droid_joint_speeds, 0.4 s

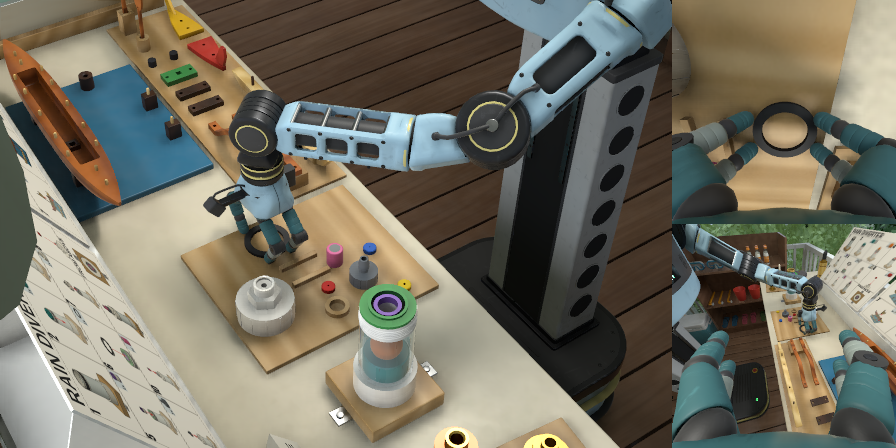R joints -29 56 54 117 -47 93 -148, 334 -316 333, 20 89 -41, 97 -23 -2, 112, tips 19 -66 131, 19 66 131, -19 66 131, -19 -66 131. L joints 53 2 -62 58 -134 89 -42, 521 12 10, 0 0 -100, 2 -100 0, 56, tips 19 36 118, 19 -36 118, -19 -36 118, -19 36 118. Torso joints 704. Base. Camera 1014 951 1080, -39 -60 -70, -84 55 0

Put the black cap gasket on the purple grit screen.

[0.00, 0.00, 0.00, 0.00, 0.00, 0.00, 0.00, 0.00, 0.000, 0.000, 0.000, 0.000, 0.000, 0.000, 0.000, 0.000, 0.000, 0.000, 0.000, 0.000, 0.00, 0.00, 0.00, -0.01, 0.00, -0.01, 0.00, 0.65, 0.000, -0.016, -0.011, 0.000, 0.019, -0.012, 0.000, 0.020, -0.011, 0.000, -0.019, -0.011, -0.001, 0.000, 0.000, 0.000]
